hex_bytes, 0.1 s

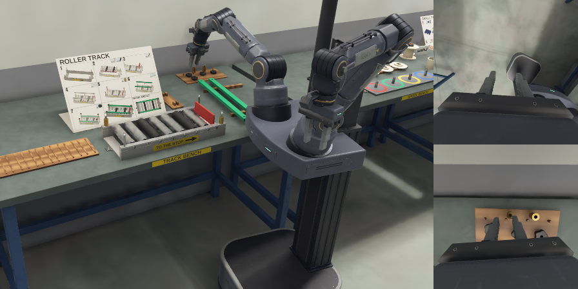R -65 913 2463, -19 95 24, 79 0 62, 28. L 310 648 1192, 0 100 0, -68 0 73, 43. Base. Camera 981, 3 49 87, 100 -6 0

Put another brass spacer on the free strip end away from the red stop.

8148208127FF7F380BBF48008008008008008009B8800800800
